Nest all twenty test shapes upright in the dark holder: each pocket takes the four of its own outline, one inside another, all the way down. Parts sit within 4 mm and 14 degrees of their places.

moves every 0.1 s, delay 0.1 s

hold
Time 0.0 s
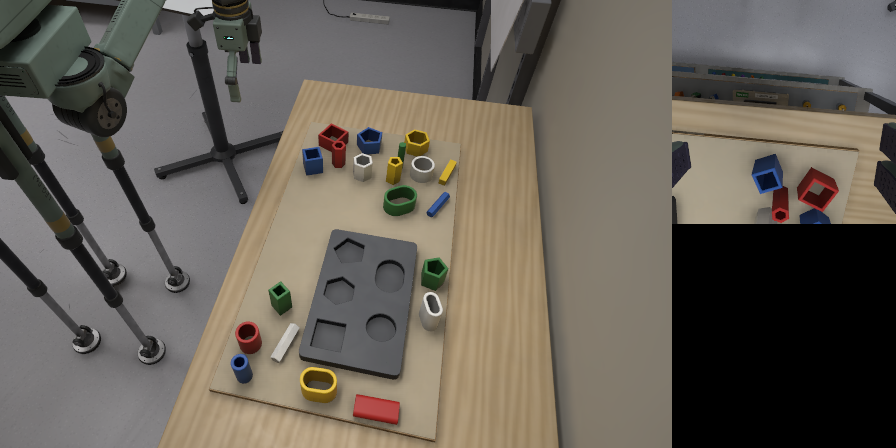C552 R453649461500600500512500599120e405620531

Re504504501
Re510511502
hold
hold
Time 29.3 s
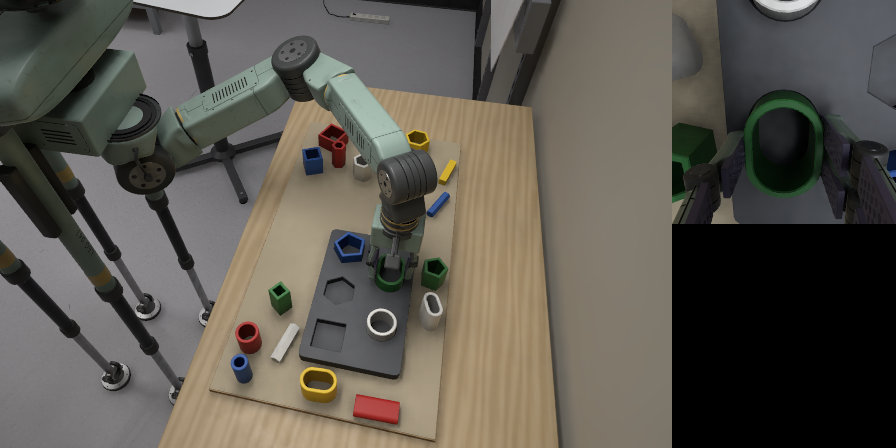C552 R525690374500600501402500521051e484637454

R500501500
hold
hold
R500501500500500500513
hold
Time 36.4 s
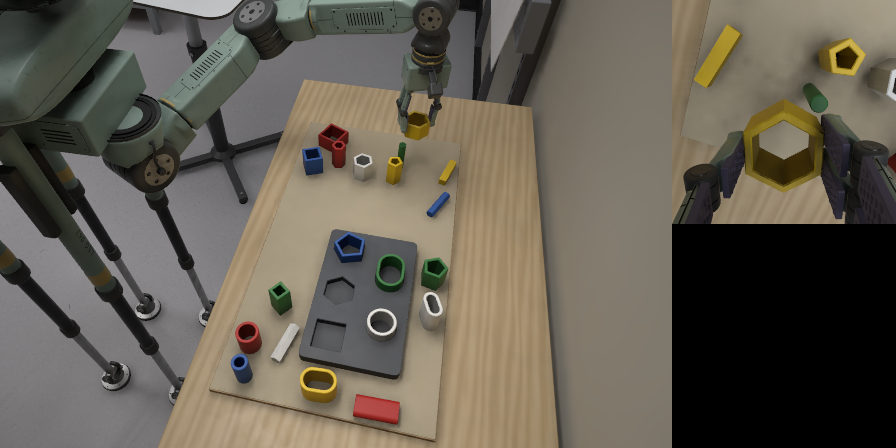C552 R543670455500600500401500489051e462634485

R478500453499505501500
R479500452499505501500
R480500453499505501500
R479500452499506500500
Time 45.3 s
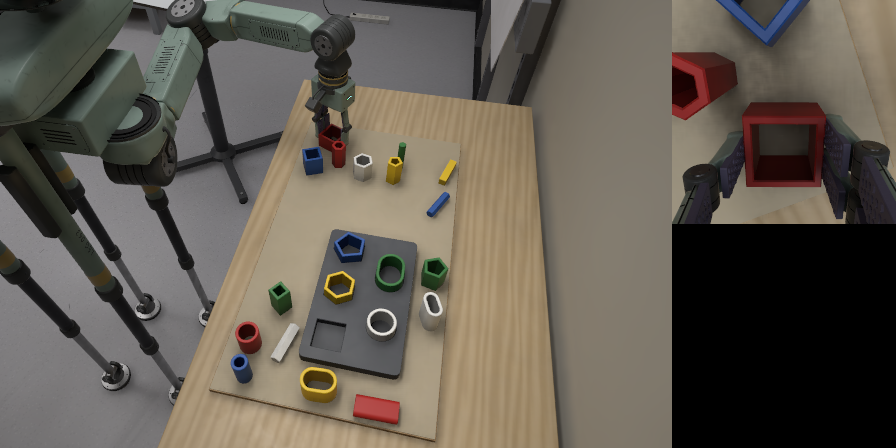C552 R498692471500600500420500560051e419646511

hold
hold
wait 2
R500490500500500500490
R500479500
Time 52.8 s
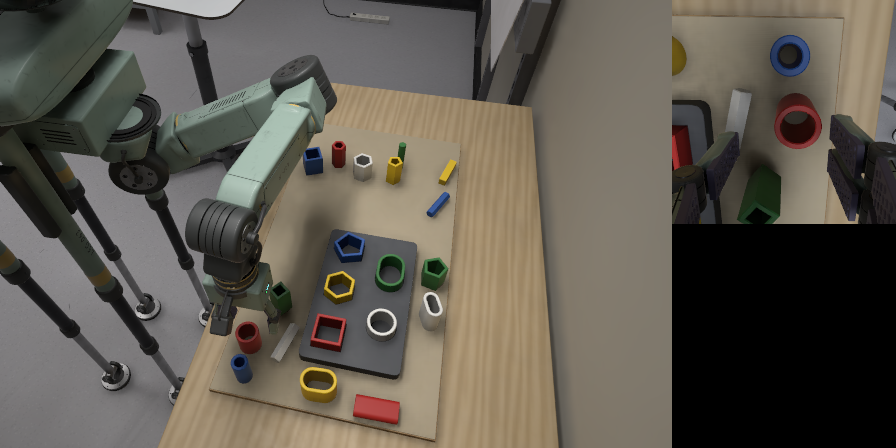C552 R464680342500600500402500521064e486631429

R498502500
hold
hold
R500507500499502500490
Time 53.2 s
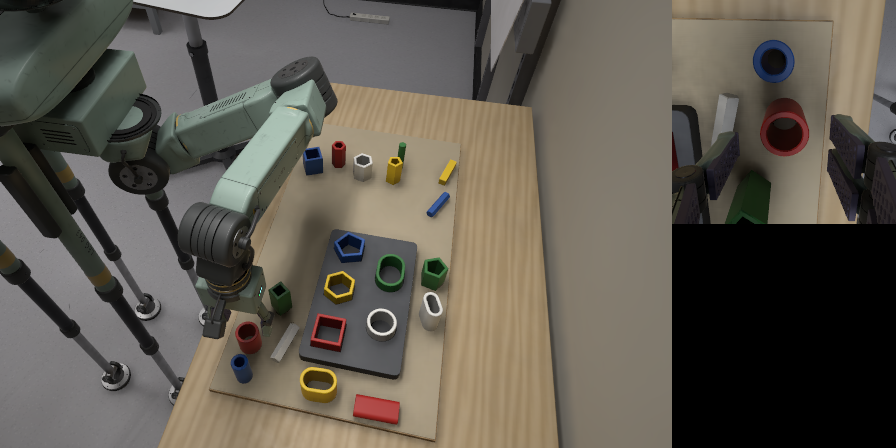C552 R462681342500600500402500521064e486631428

R499514501499503500500
R500515501
R500512500500501500500
R500507500
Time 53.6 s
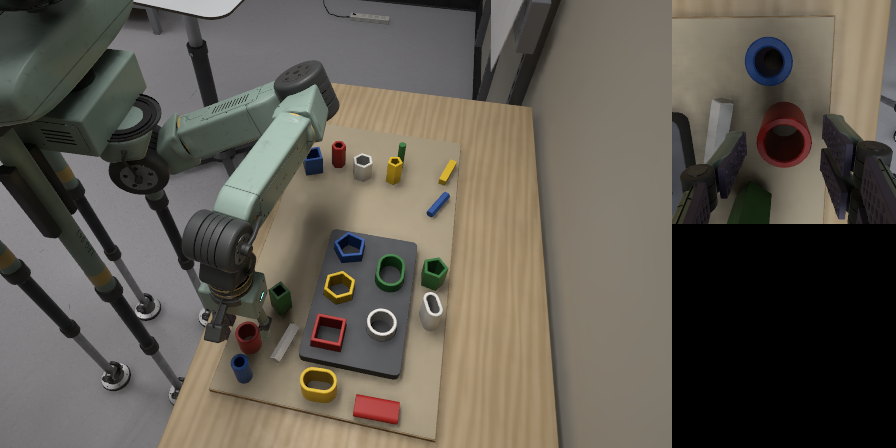C552 R462687342500600500403500523054e487634429

hold
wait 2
R500499500500500500477
hold
R500500500
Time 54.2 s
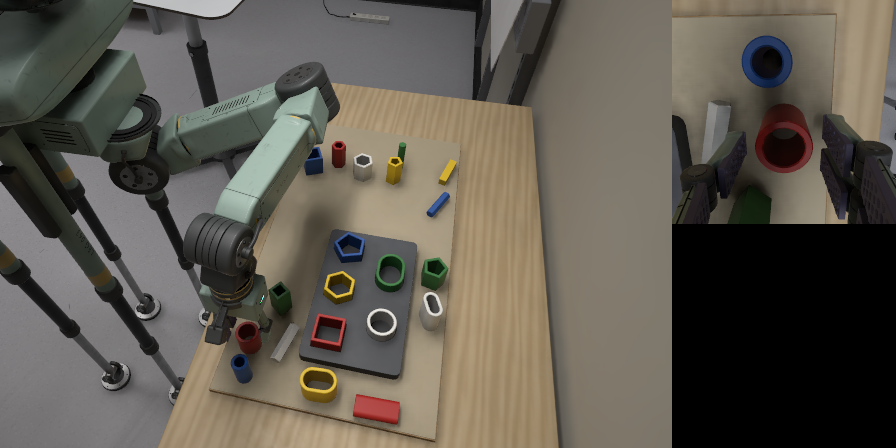C552 R462687342500600500403500524054e487634429

hold
hold
hold
hold
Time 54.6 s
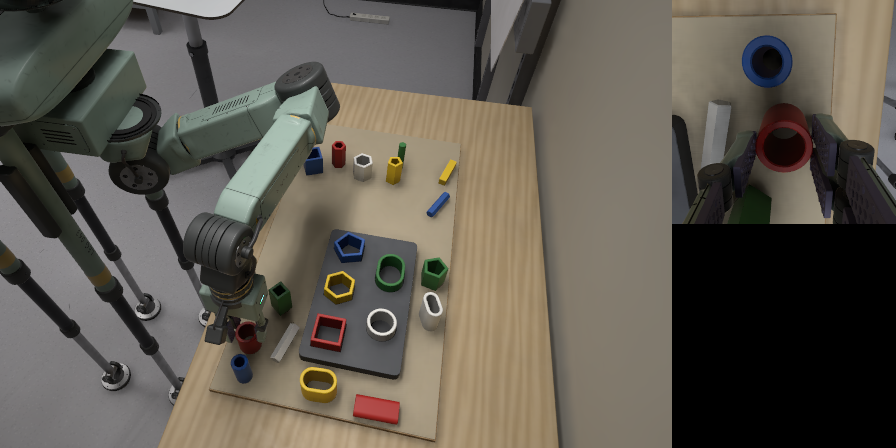C552 R462687342500600500403500524039e487634429

hold
R500500500500500500490
hold
hold
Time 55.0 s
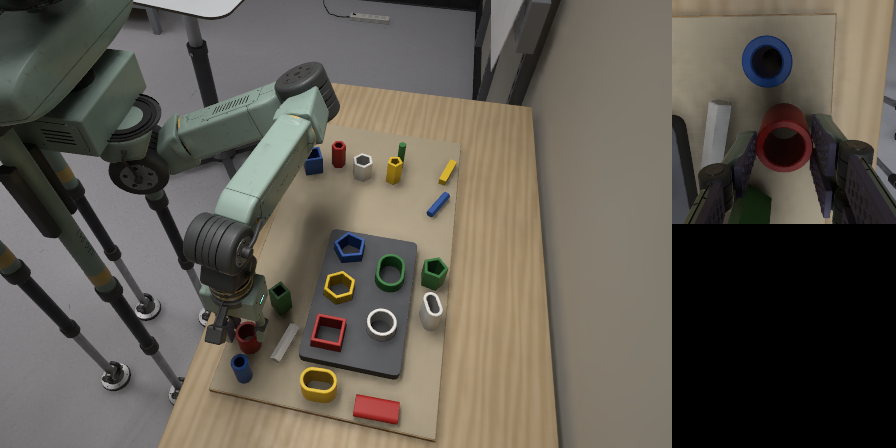C552 R462687342500600500403500524038e487634429

hold
hold
R500492500
R501483500
R507475500
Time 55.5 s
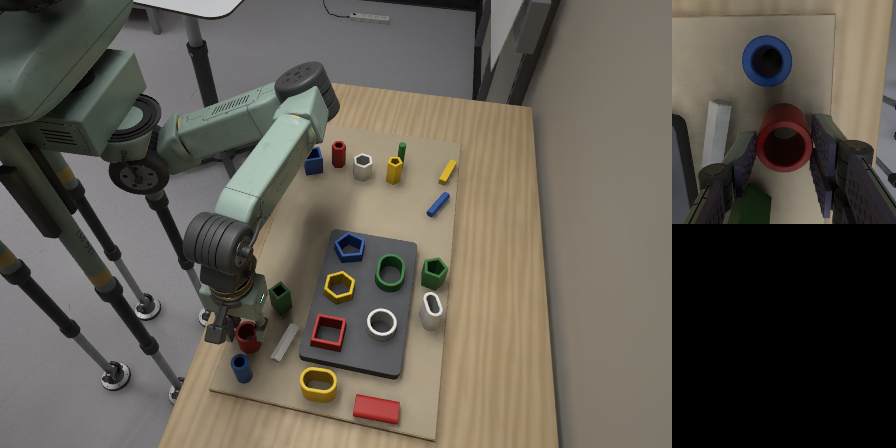C552 R462685342500600499403500524038e487632429

R516472502
R529477503
R540484504
R546492505
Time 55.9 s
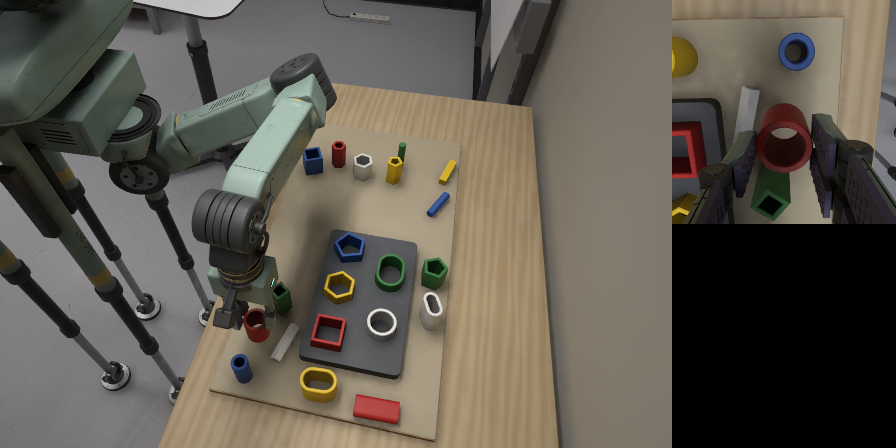C552 R469675343500600499403500524038e486630430

R547497505
R549498505
R549498506
R548498505
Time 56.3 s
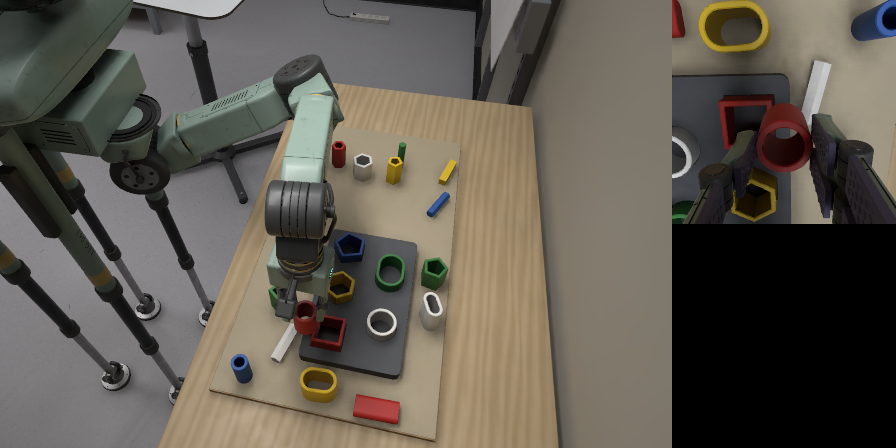C552 R490672345499600500403499524038e487633432

R548499505
R545500504
R540502504
R529505503
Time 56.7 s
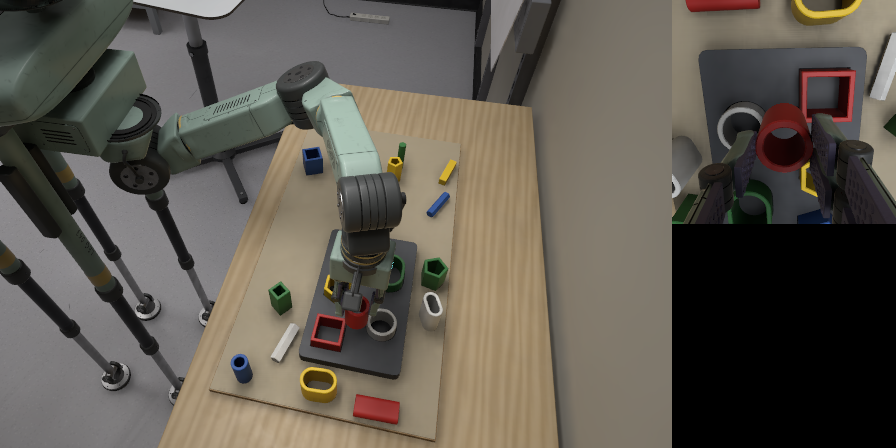C552 R511672347499600500403499524038e488635430

R517507502
R508505500
hold
hold
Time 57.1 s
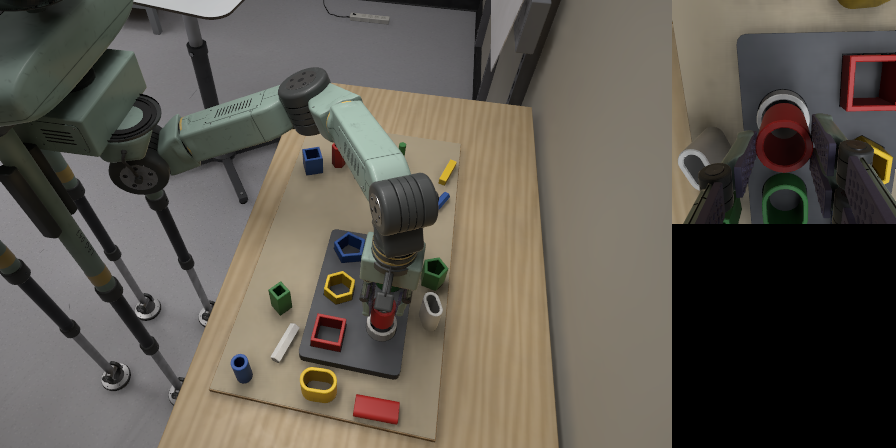C552 R520674347499600500403499524038e488637429

hold
R500502500
R499504501
R499505501
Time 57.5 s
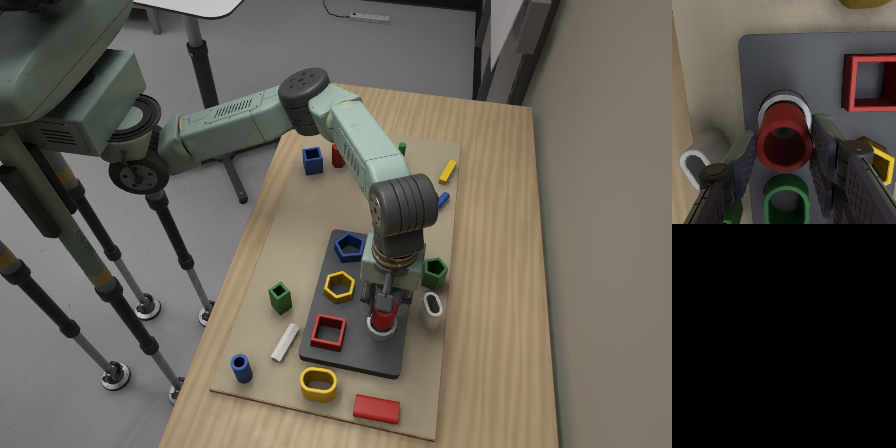C552 R520674347500600500403500524038e488637429

R500505500
R500506500
R500506500
R500505500
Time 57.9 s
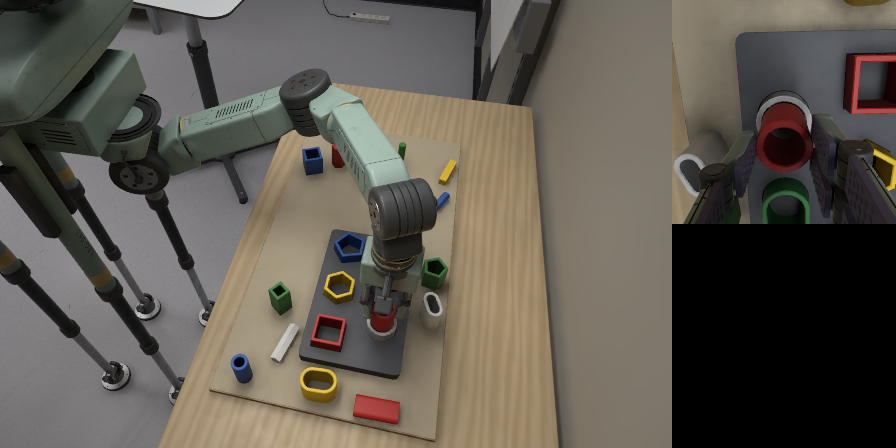C552 R520677348500600500403500524038e489638430

R500505500
R500506500
R500506500
R500506500
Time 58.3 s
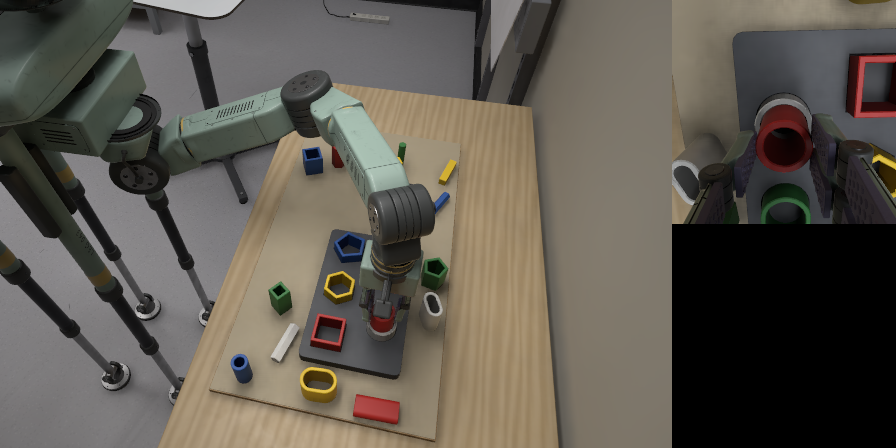C552 R520680347500600500403500524038e489640430

R500505500
R500505500
R500505500
R500505500
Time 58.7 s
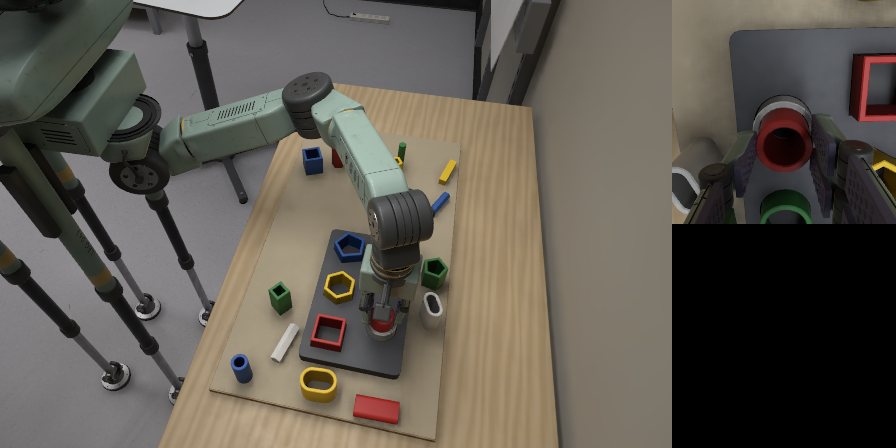C552 R520682347500600500403500524038e489640430

R500506500
R500506500
R500505500
R500505501
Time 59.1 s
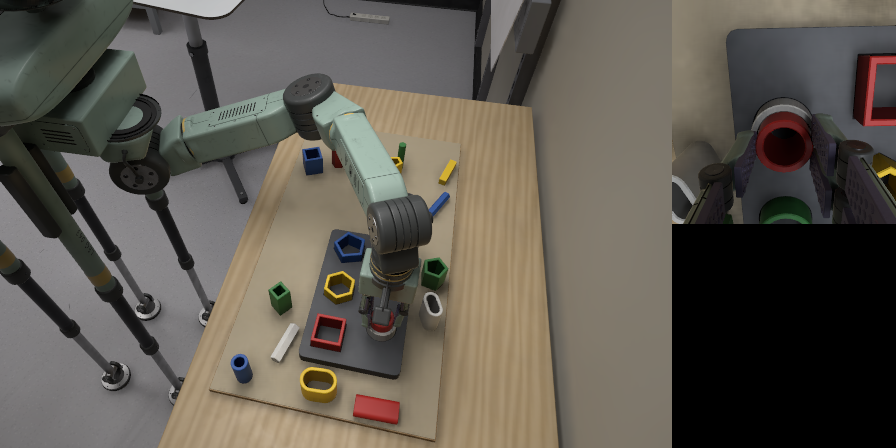C552 R520684347500600500403500524038e490642431

R500505501
R500503500
hold
hold
R500501500500500500513
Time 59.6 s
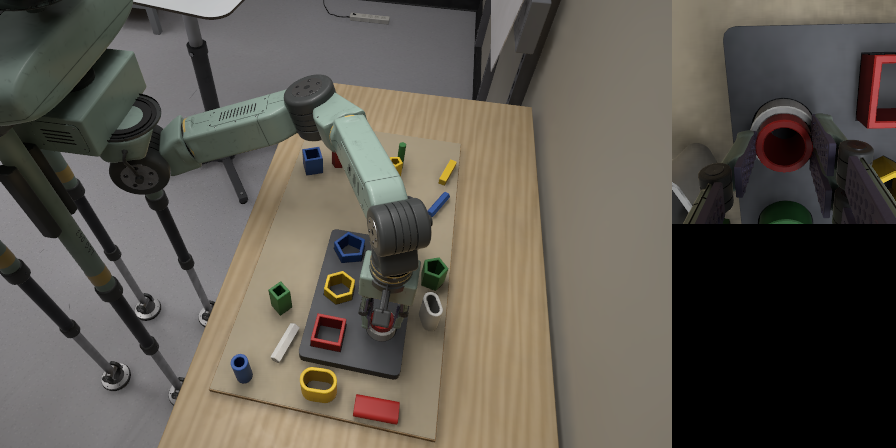C552 R520686348500600500403500524038e490642431

hold
hold
hold
hold
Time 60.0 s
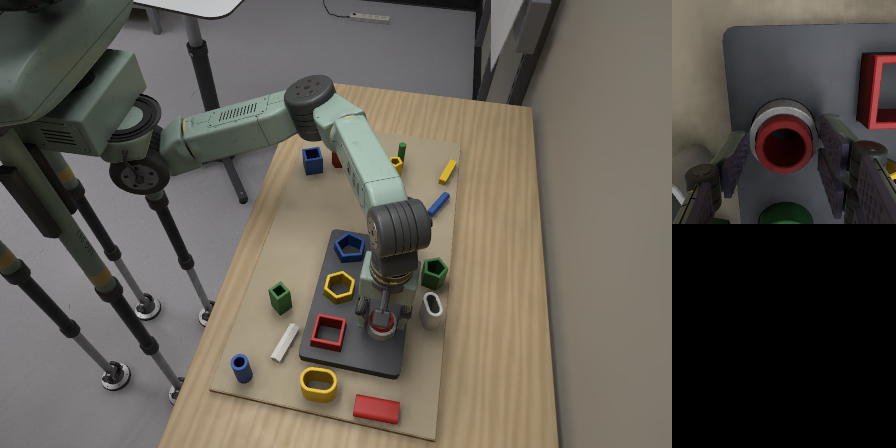C552 R520686348500600500403500524051e490643431

hold
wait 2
R500493500500500500507
R501485501
R507481507
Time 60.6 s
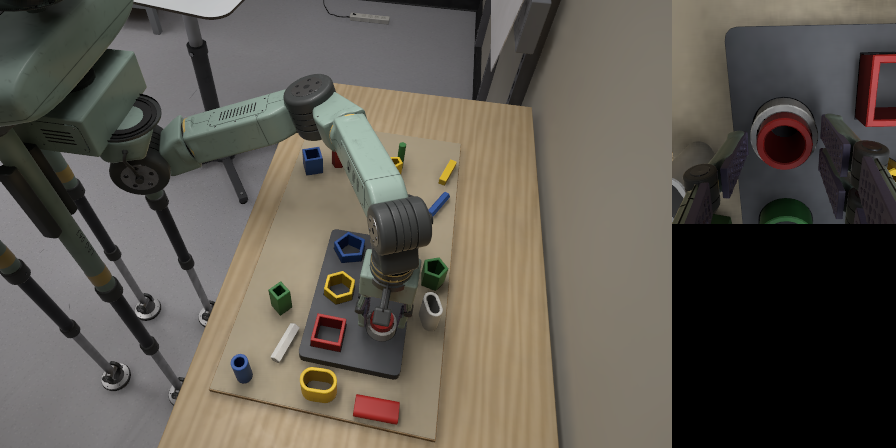C552 R520683348500600500403500524056e490641431

R515482515500498499500
R524488524500496499500
R530495531500496500500
R533500534500496500500
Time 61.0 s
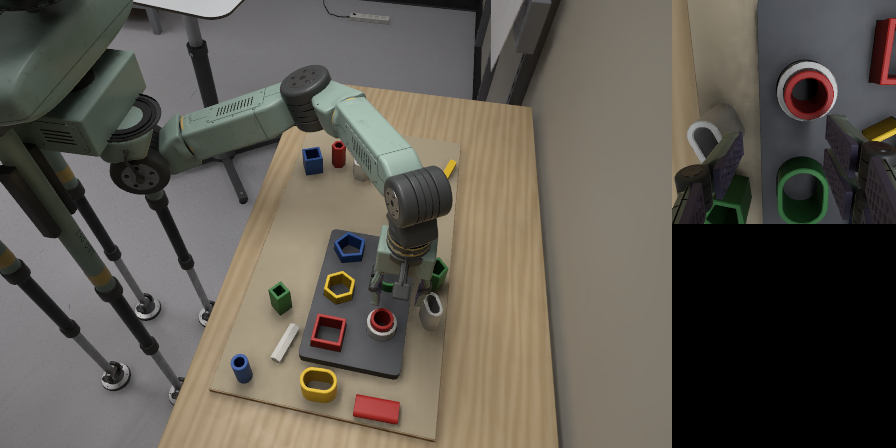C552 R528678356500600499402500520058e489639434

R533502534500496500500
R531503531501496500500
R528505529501496500500
R521507521
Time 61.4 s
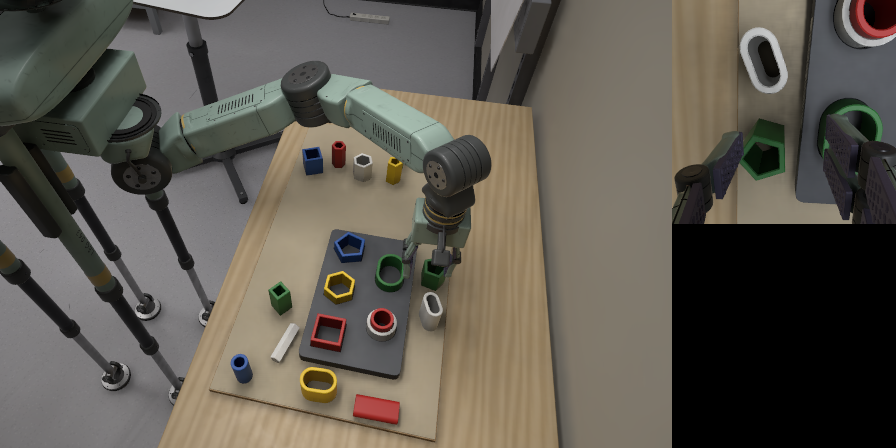C552 R542678370500600500401500514058e488640438

R512508512500499499500
R505506505
hold
hold
